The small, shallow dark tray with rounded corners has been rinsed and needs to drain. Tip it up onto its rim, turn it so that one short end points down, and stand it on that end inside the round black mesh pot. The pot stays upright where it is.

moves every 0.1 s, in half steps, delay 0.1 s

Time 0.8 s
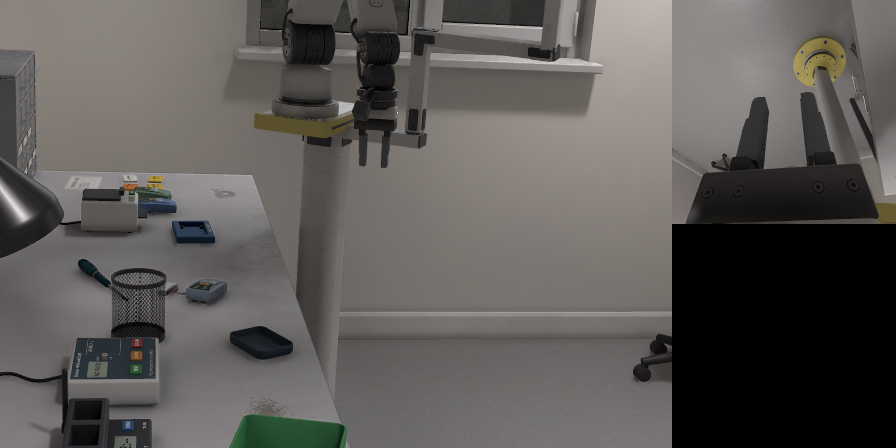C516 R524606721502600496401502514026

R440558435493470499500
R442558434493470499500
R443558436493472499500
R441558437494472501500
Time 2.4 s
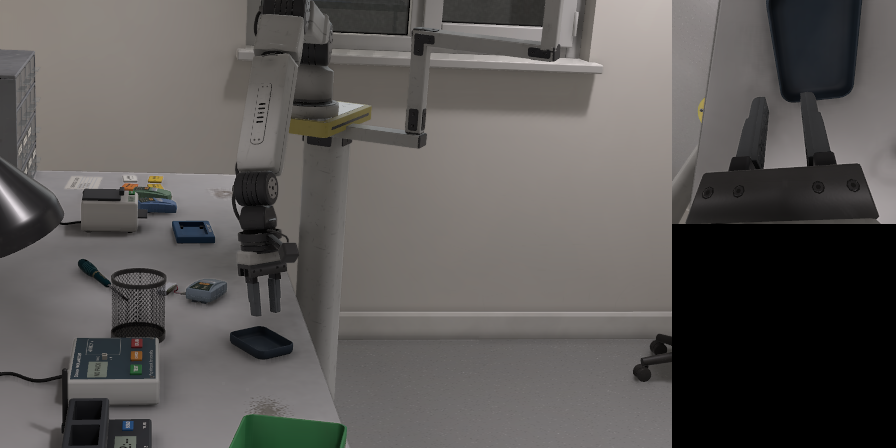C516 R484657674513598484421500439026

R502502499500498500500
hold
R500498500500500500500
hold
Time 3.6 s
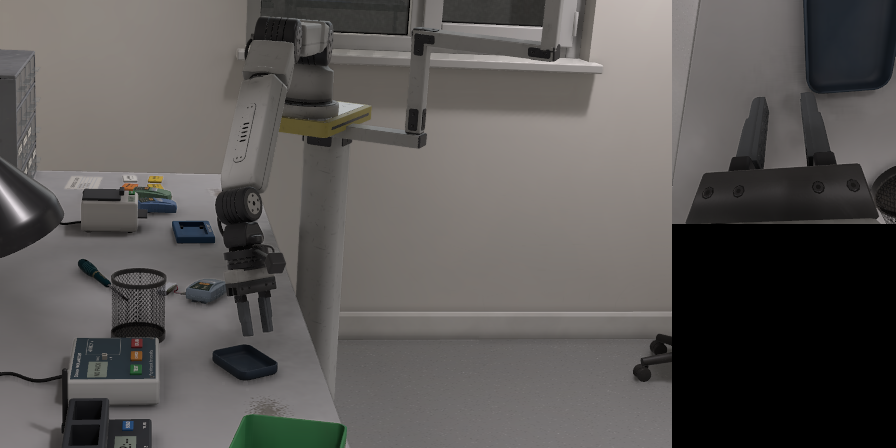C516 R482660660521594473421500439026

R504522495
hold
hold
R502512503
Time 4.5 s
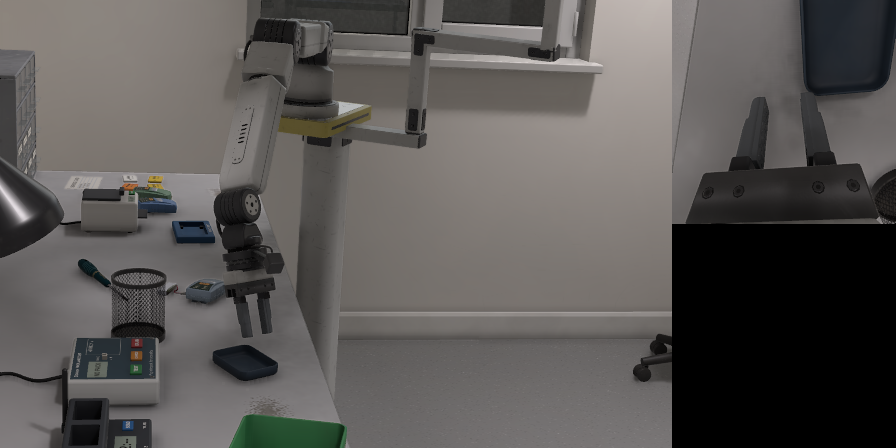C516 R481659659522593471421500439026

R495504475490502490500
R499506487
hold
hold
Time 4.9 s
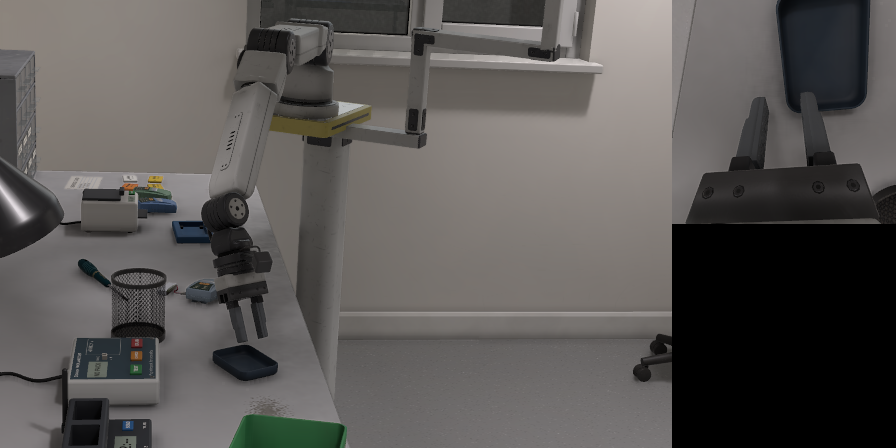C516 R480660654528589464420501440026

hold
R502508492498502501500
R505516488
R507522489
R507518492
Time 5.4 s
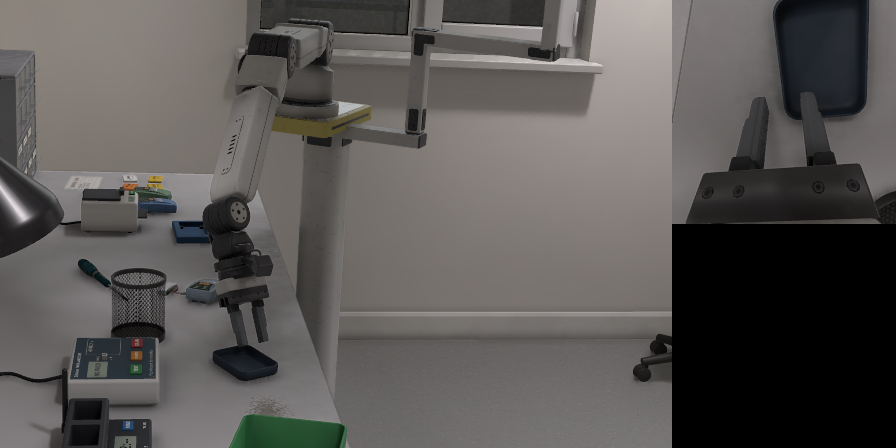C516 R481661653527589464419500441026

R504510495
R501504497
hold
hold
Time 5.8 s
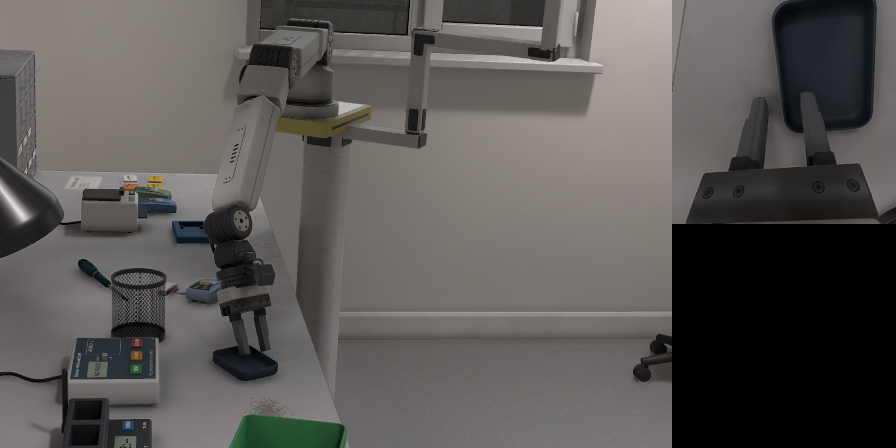C516 R482664651527589464419500441026

R500500500500500500474
hold
hold
hold
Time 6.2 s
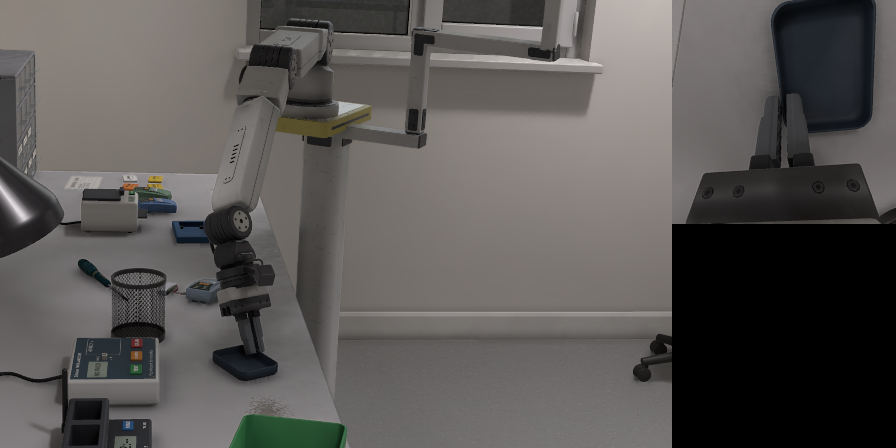C516 R482664651527589464419500441002

hold
hold
R498492501502496508500
R498482501507492517500
R497478502511488524500
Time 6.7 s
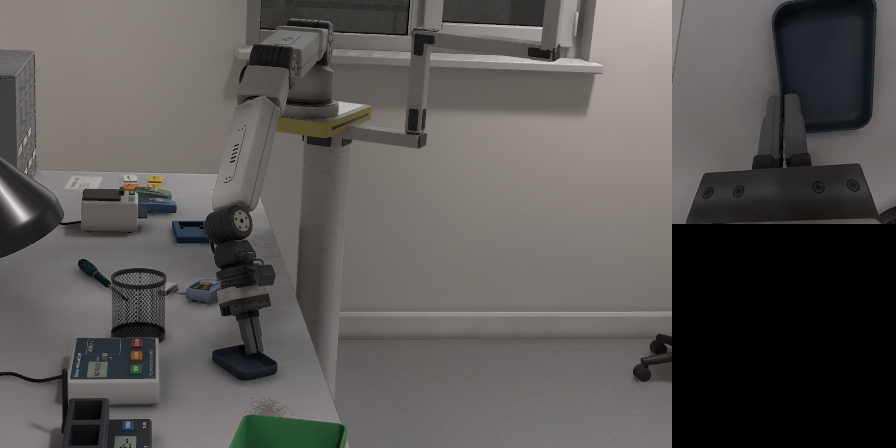C516 R481663652526590464420499440002

R496480505513486527500
R495480507515484531500
R494480510515482531500
R492480514513482532500
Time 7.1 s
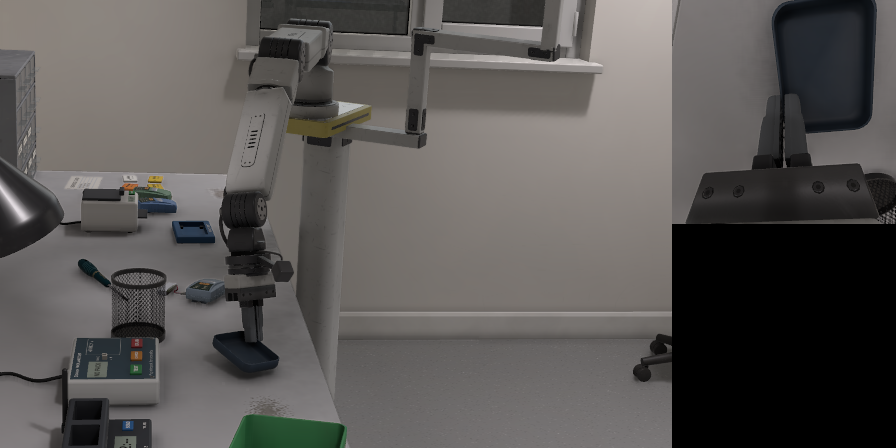C516 R481659652511596475427490432002

R492482518513482532500
R493482520514482533500
R492484523516482532500
R493484525515482531500
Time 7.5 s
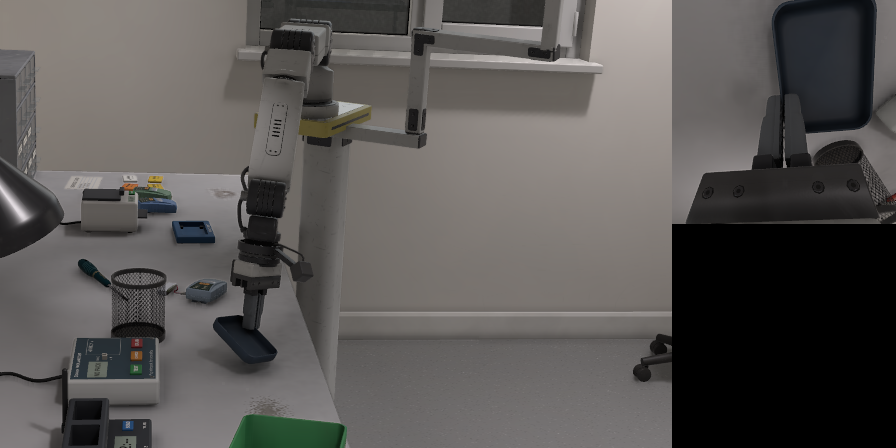C516 R479655656490598485440482422002

R491484526515482531500
R492484527513482532500
R492486527513482532500
R494488526513482532500
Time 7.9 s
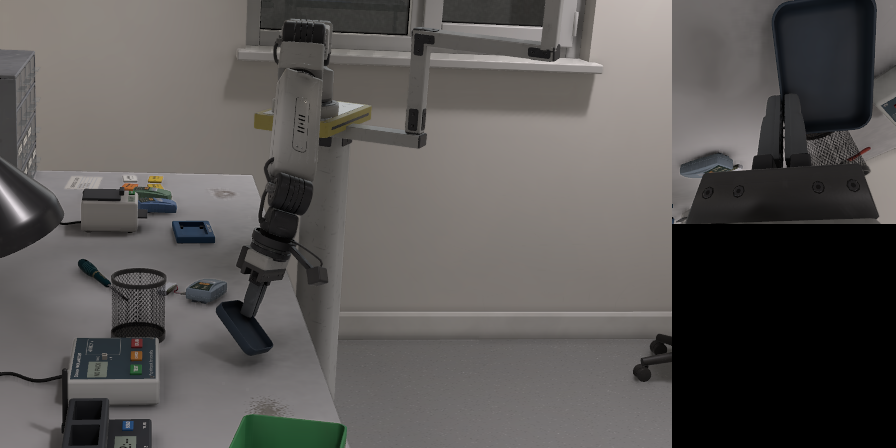C516 R477652661469595493456479413002

R493490525516484532500
R495490524516484532500
R495492524513482532500
R494492522513482532500
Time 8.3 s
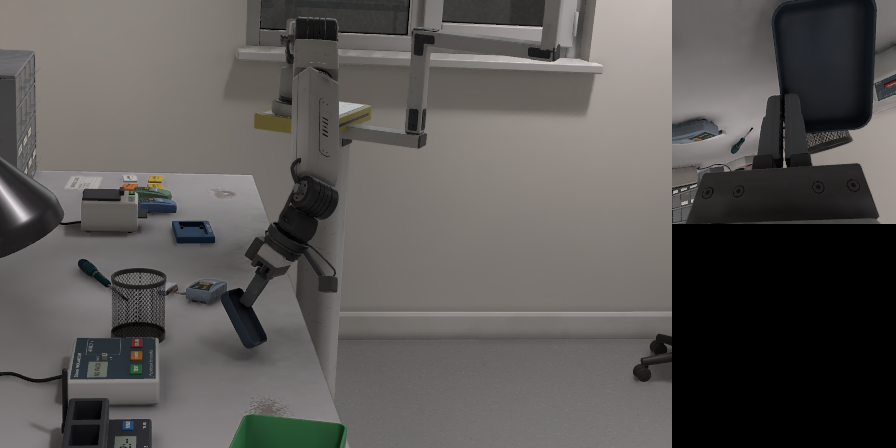C516 R476649667448586497472480406002

R495494519515482531500
R497496515515482531500
R495496512513482532500
R498498508514482533500
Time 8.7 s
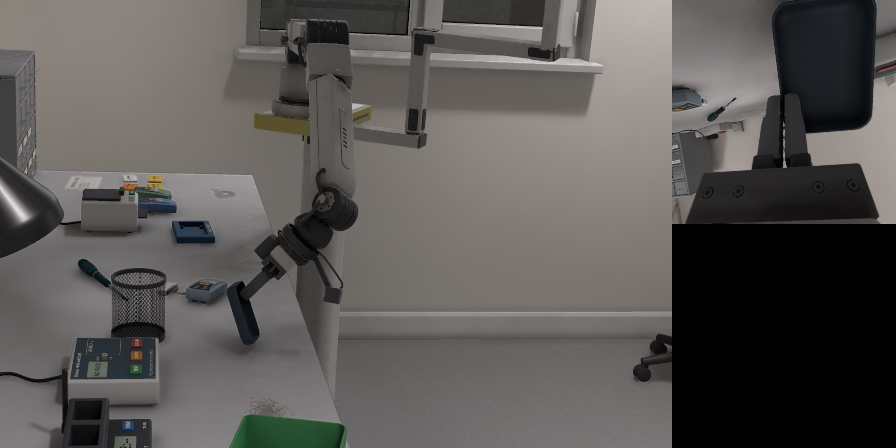C516 R475648671431572497489486402002

R498500505513484532500
R501502502514484529500
R499506498512486525500
R499512498508490518500
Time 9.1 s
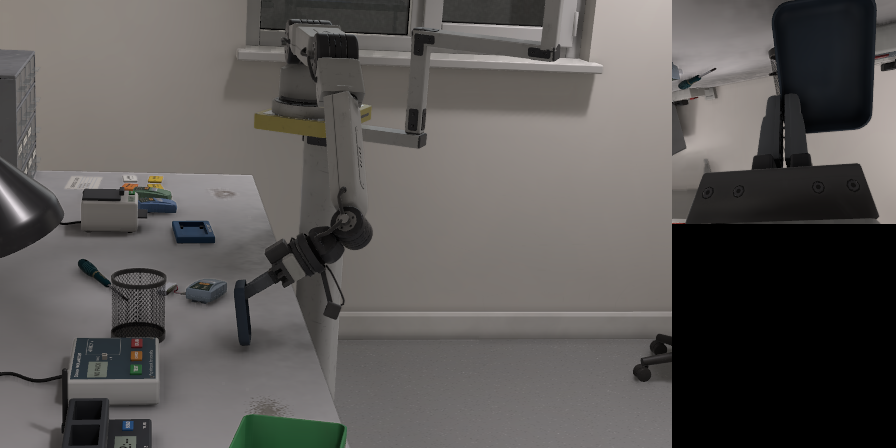C516 R475647672417555494504495400002

R500512500504494511500
R500508500
hold
hold
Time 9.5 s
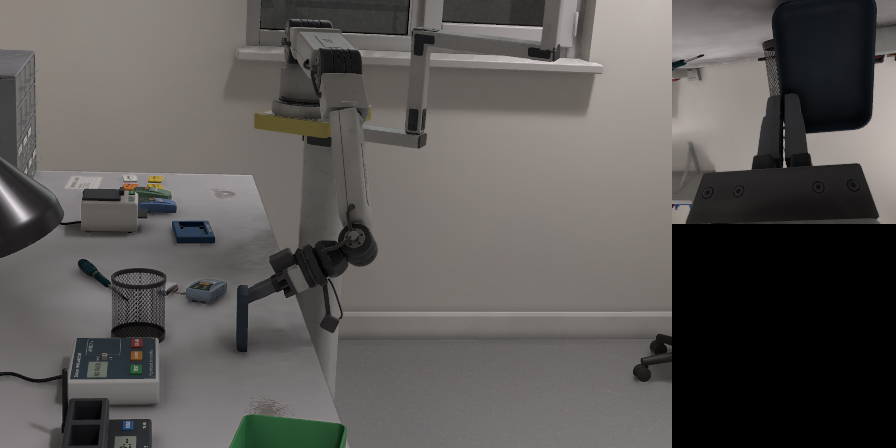C516 R475649672412546492509500400002

R500500500500500500500
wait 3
R500500500500500500532
hold
hold
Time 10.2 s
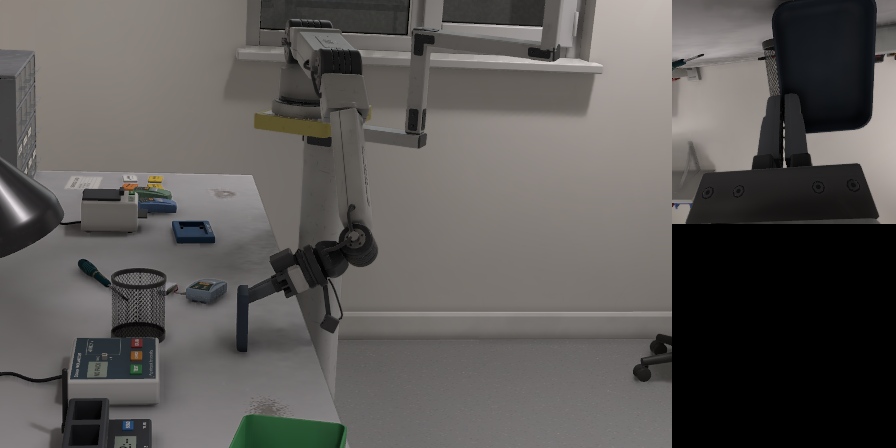C516 R475649672412546492510500400013

hold
hold
hold
hold
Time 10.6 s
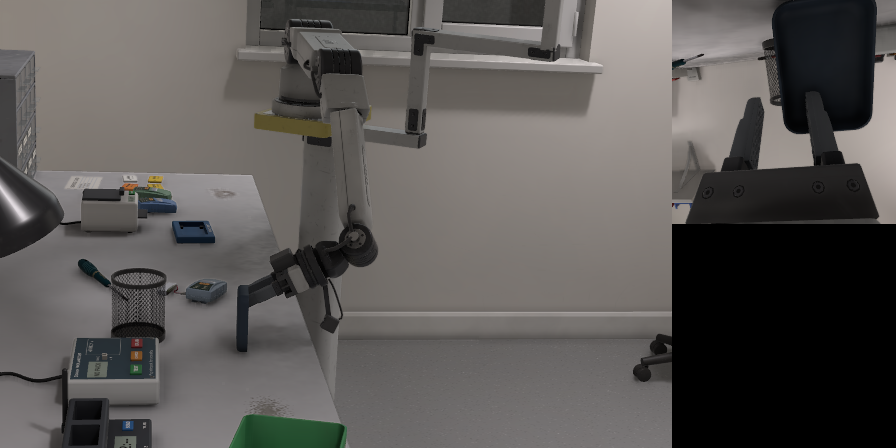C516 R475649672412546492510500400034

hold
hold
hold
hold
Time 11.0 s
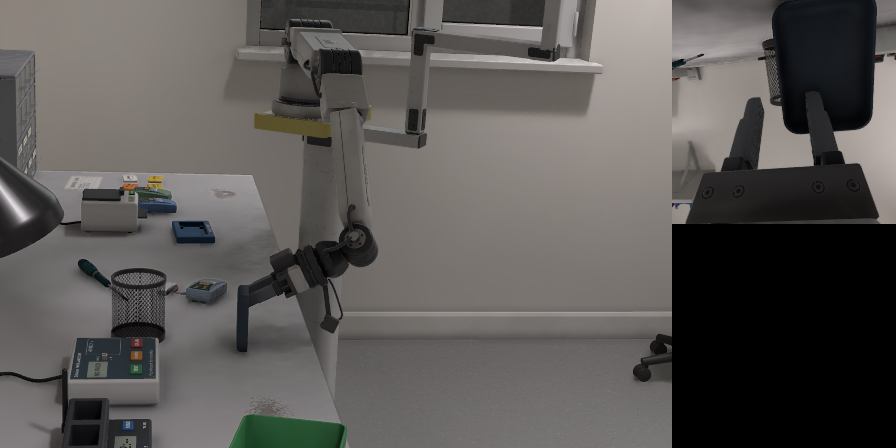C516 R475649672412546492510500400034

R517492502501502497500
R531482503497504495500
R533474502492512491500
R523470501489522485500
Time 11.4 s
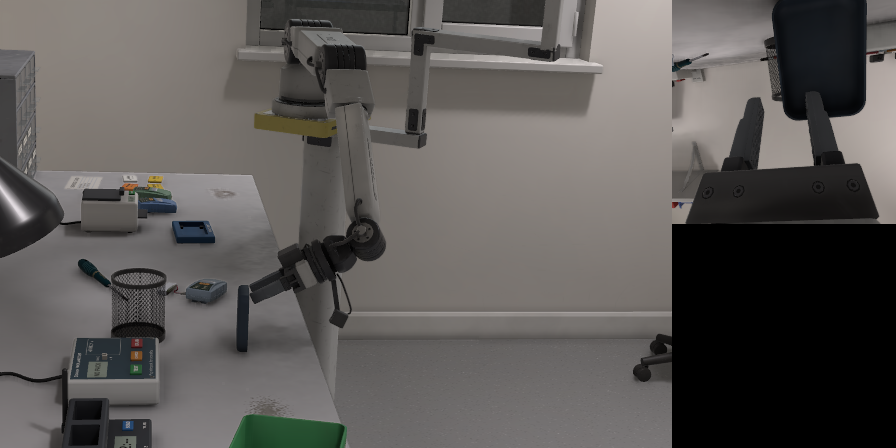C516 R479647672413548493507498400034

R518468499486526483500
R515472498485528481500
R514474497485528481500
R511476496485530481500
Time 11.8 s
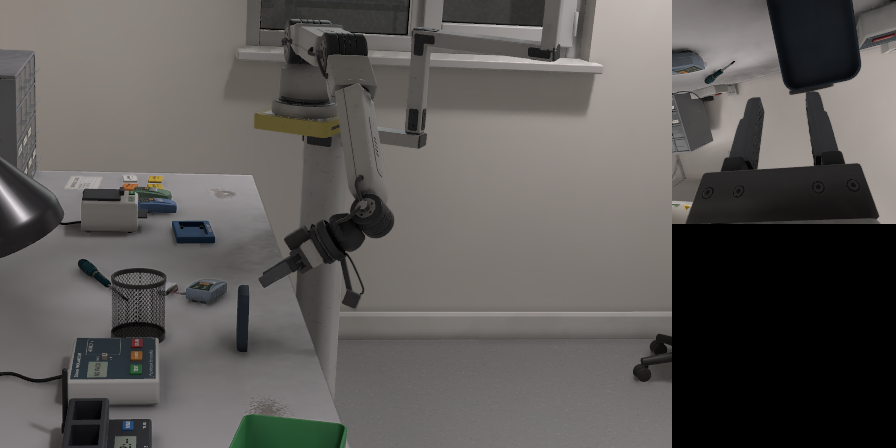C516 R483641672419559504487488401034

R510478497485530481500
R509480495485528481500
R508484493486528483500
R505484493486528483500
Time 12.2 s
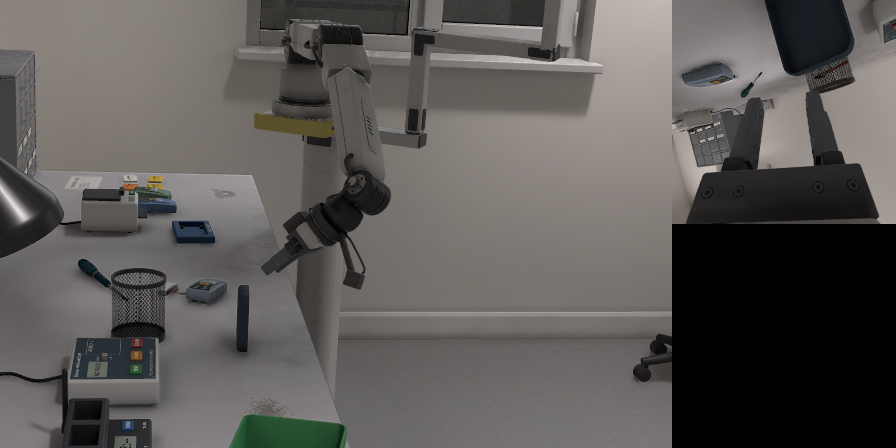C516 R485636671430571512465481408034

R503488494485528481500
R502490492485528481500
R500494491485528481500
R500494491485528481500
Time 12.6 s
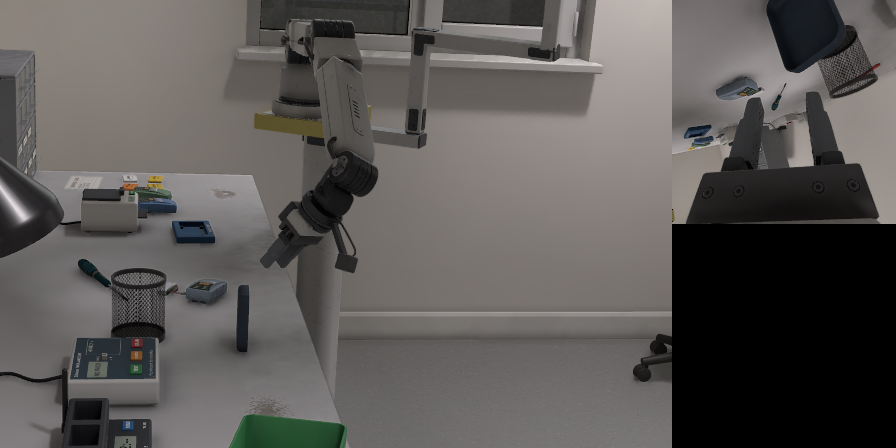C516 R486634669444581517444478420034

R498496492485528481500
R495498491485528481500
R492502491485528481500
R491504492485528481500
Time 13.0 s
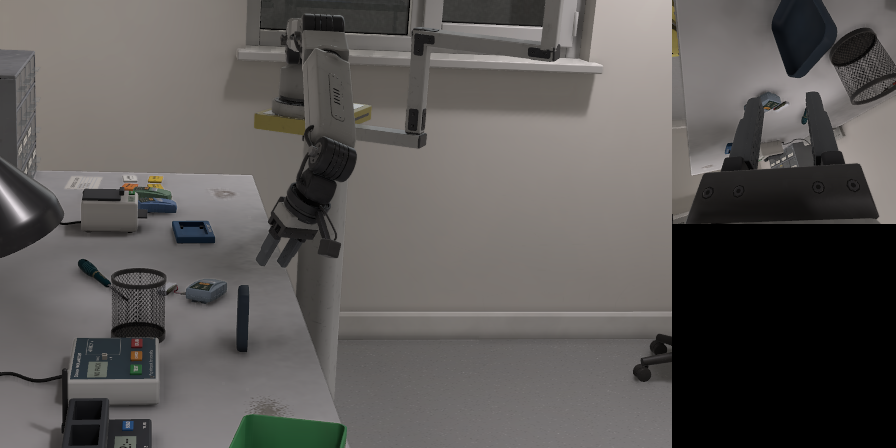C516 R485633667459590518426479437034

R491506492485528481500
R487508494485528481500
R486510492485528481500
R484512493485528481500
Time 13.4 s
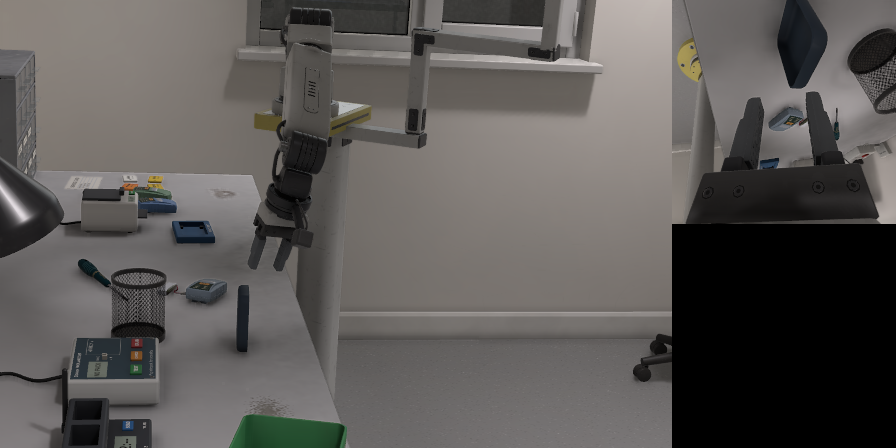C516 R482634666476596514412484456034

R483514494486528480500
R481514495486528483500
R479516496486528483500
R479516496486526483500
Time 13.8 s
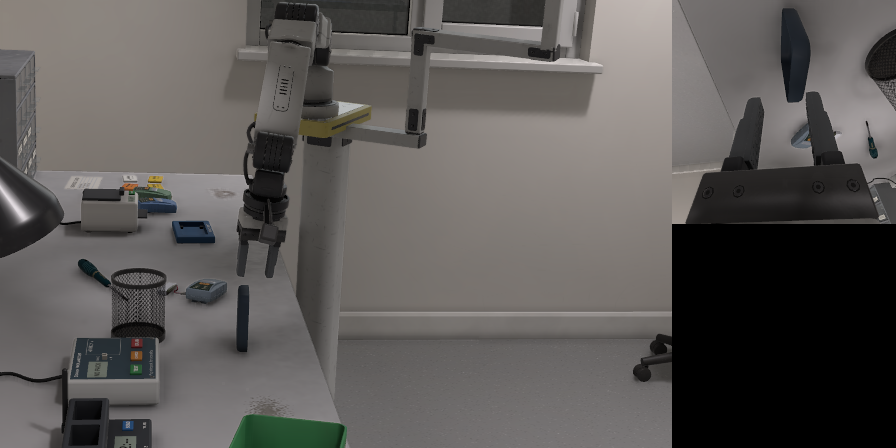C516 R479637664491599507403493477034

R482514496490520487500
R487510498493514492500
R496506500497506495500
hold
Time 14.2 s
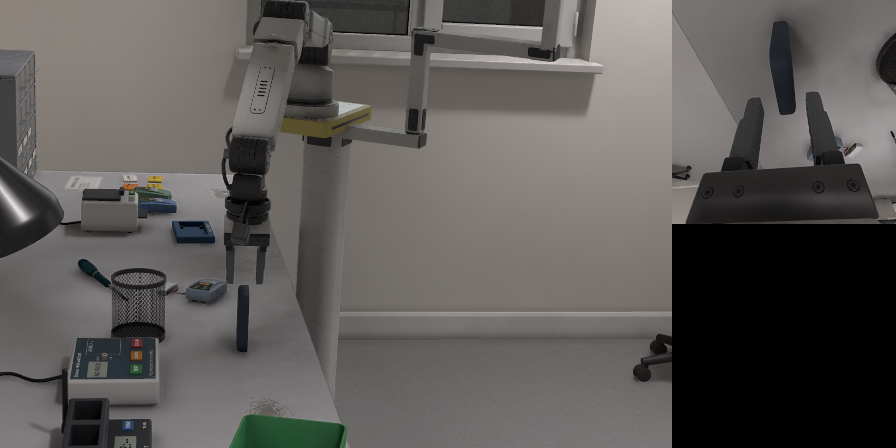C516 R475640664500600501400500490034

R500500500
hold
R500504500
R500516500498500501500
R500528500
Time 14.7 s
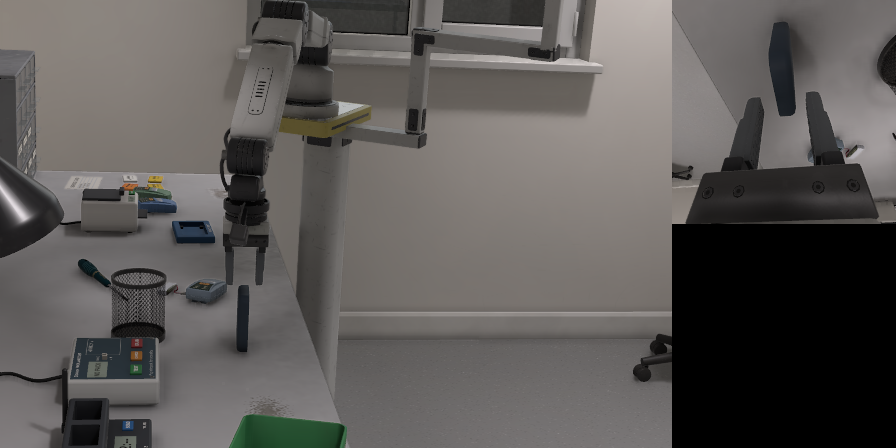C516 R475641664501600500401501490034

R500530500
R499524498
R500516500
hold
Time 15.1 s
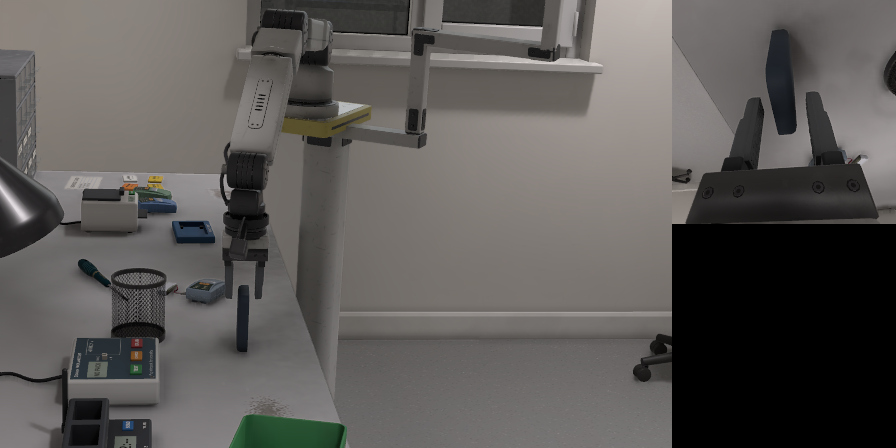C516 R475646664500600500401500490034

hold
hold
R500500500501500502480
hold
R500500500500500500500
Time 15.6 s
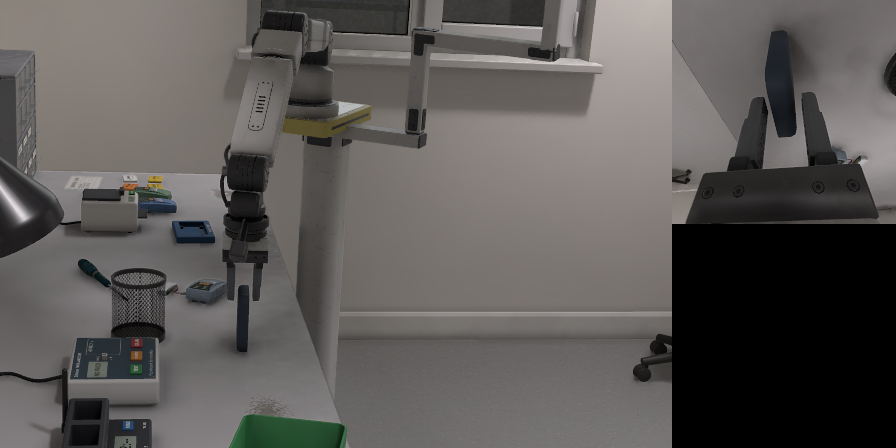C516 R475647664500600500401500490018

R500500500500500500496
hold
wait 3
R494476501
R487450501
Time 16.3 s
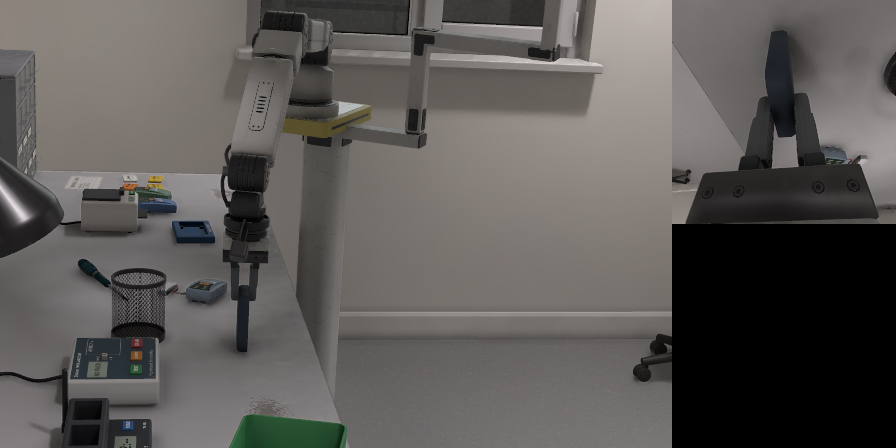C516 R475647664500600500401500490016

R473422501
R461412504
R441412506
R425424506
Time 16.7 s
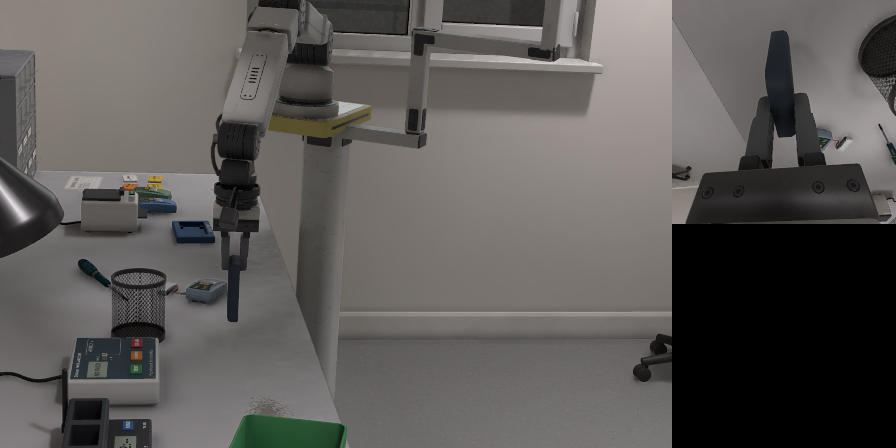C516 R470632664500600500400500490016

R410440507
R403456507
R399476509
R404490509
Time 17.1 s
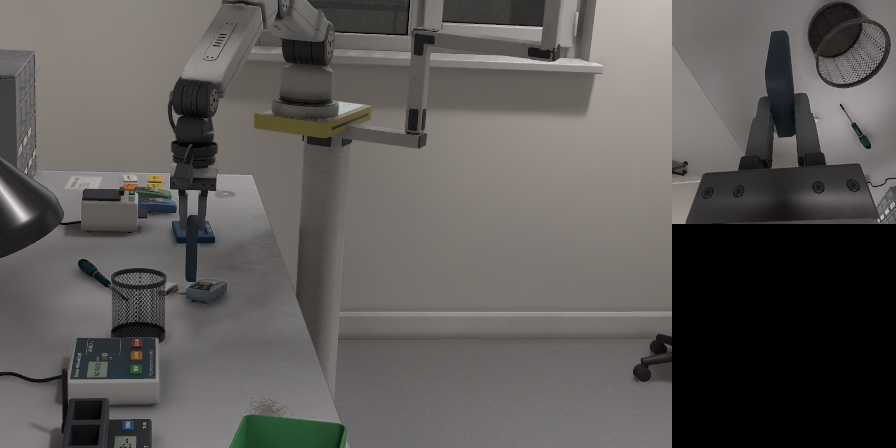C516 R452619666500600500401500490016

R423502507
R447506505
R473506501
hold
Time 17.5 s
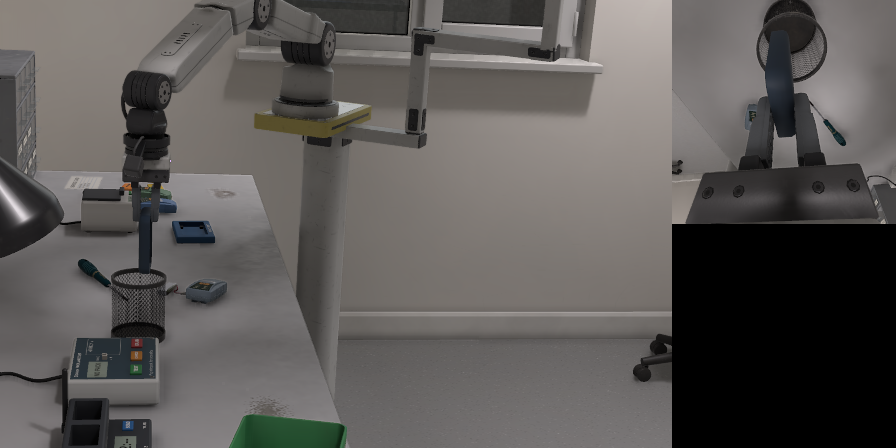C516 R436618667500600500400500490016

hold
hold
R500512500499500498500
R499526498500500496500
R499536498
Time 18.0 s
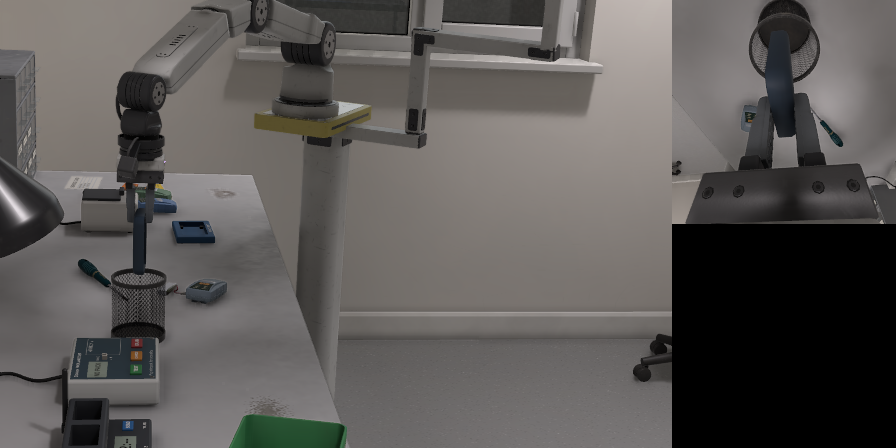C516 R435619667500600500401500490016

R500540500
R500548500
R500558500
R500564500
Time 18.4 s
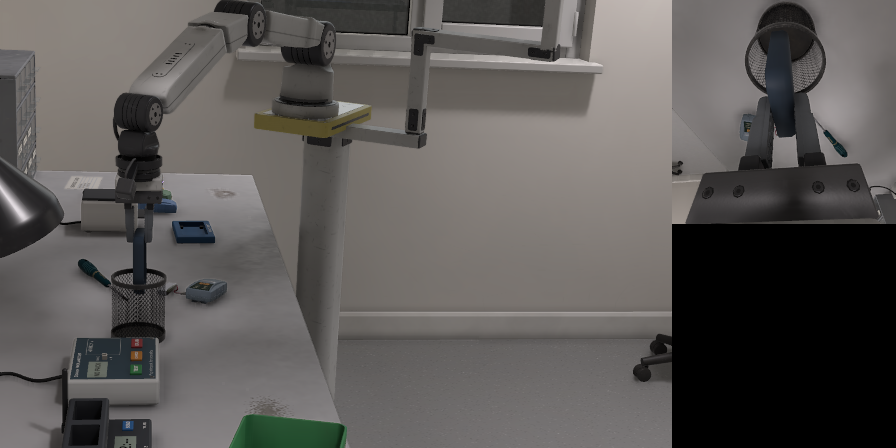C516 R434628667502600500401502490016

R500564500
R499554498
R500544500
R500530500
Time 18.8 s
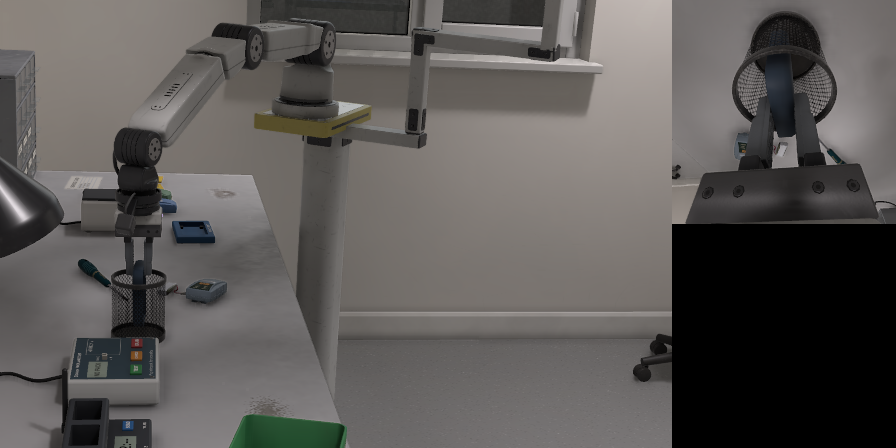C516 R434641667502600500401502490016

R500520500
hold
hold
hold
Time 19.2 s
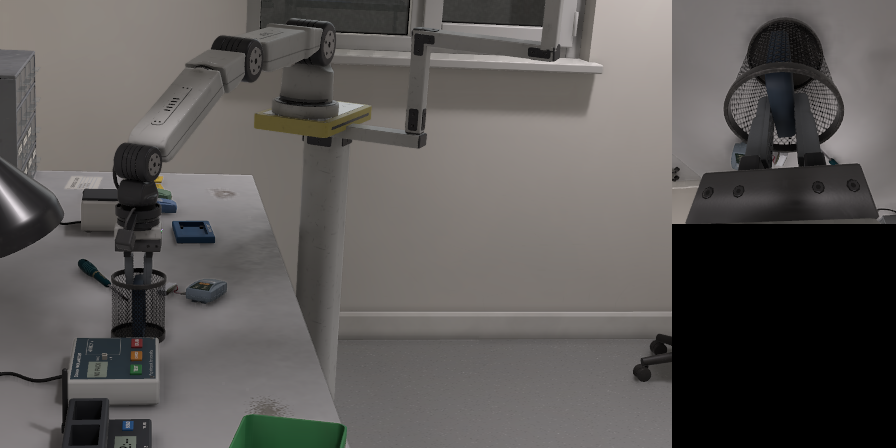C516 R434646667502600500401502490016

R500502500500500500512
hold
hold
hold
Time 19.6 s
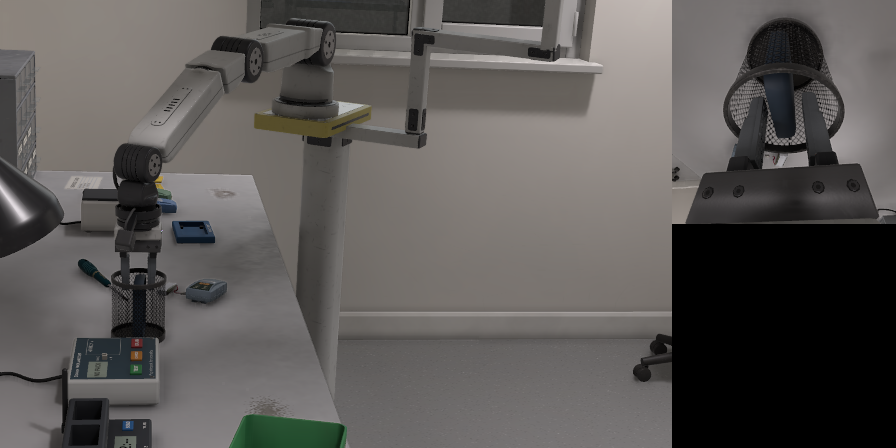C516 R434646667502600500401502490028

hold
hold
hold
hold
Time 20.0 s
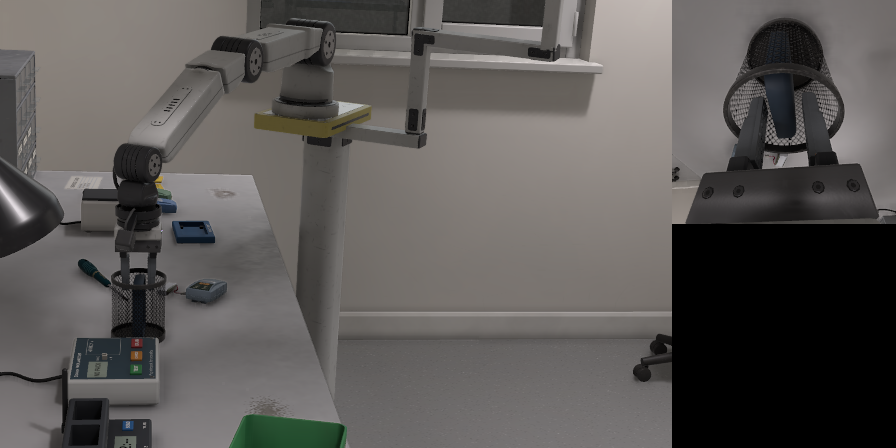C516 R434646667502600500401502490028

hold
R500484500
R500466500
R500452500
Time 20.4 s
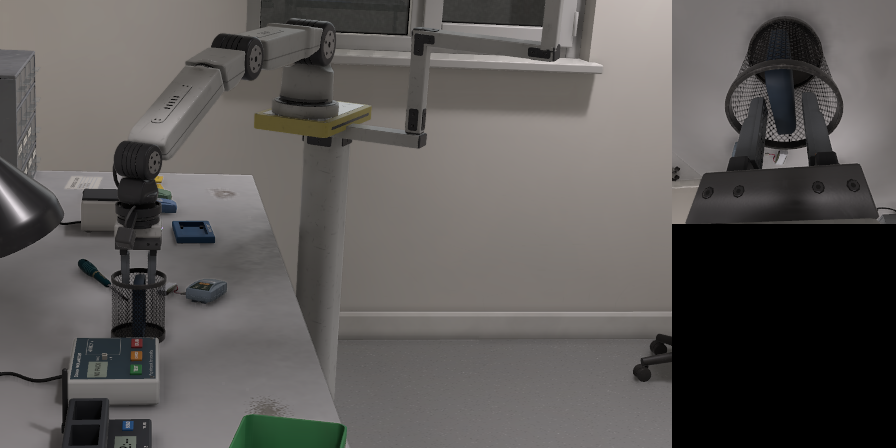C516 R434644667502600500401502490028

R498444501
R498436501
R498434501
R500446500
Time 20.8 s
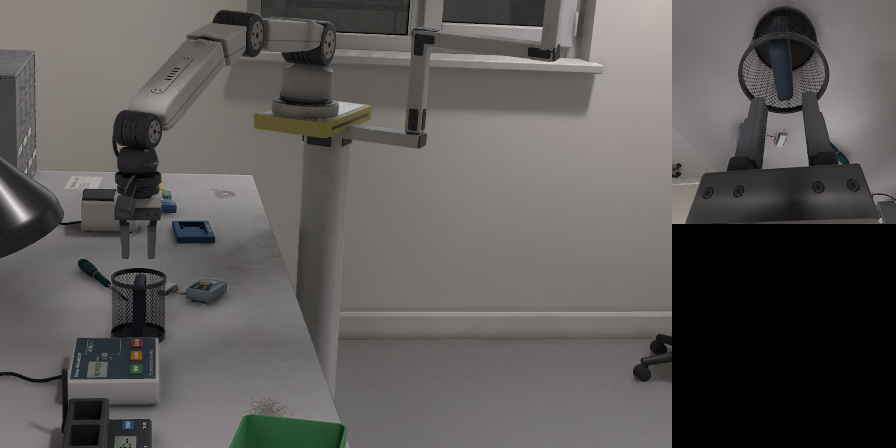C516 R434631667502600500401501490028

R500462500
R500480500
hold
hold
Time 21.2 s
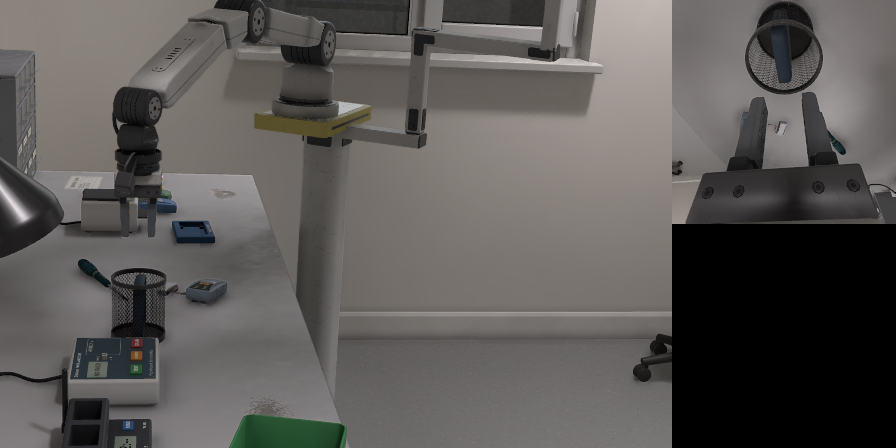C516 R434624667502600500401501490028

hold
hold
hold
hold
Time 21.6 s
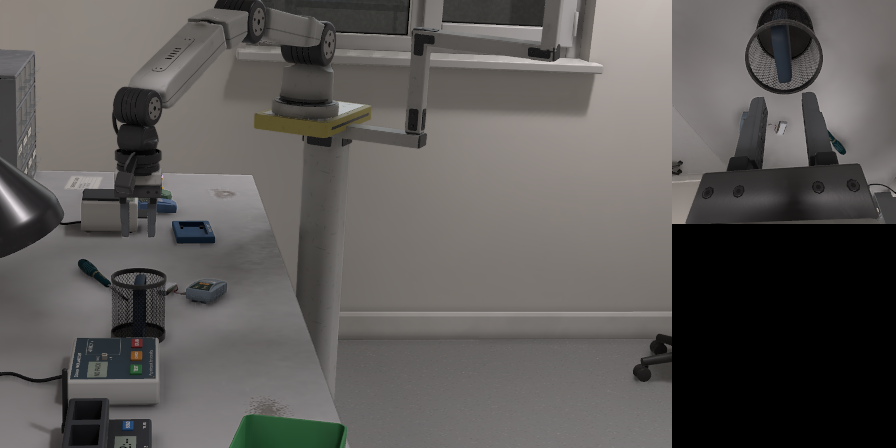C516 R434624667502600500401502490028

hold
hold
hold
hold
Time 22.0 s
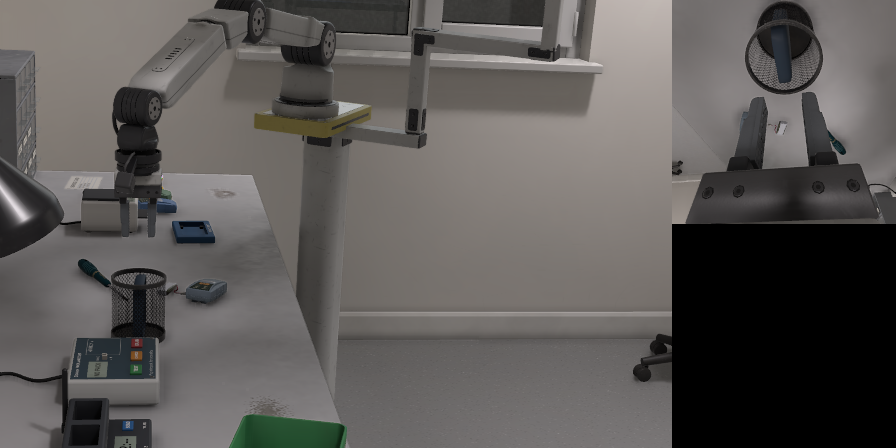C516 R434624667502600500401502490028

done
